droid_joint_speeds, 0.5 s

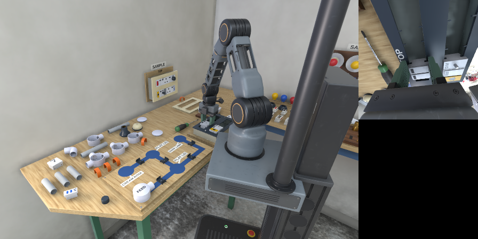R joints 55 28 126 0 25 -123, 263 -294 73, 0 0 -100, -92 38 0, 45. Torso joints 577. Base. Camera 100 751 626, 27 -84 -46, -95 -30 0

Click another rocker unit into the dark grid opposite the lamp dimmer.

[0.00, 0.09, -0.03, 0.00, -0.05, 0.00, 0.66, -0.002, 0.000, 0.000, 0.000]
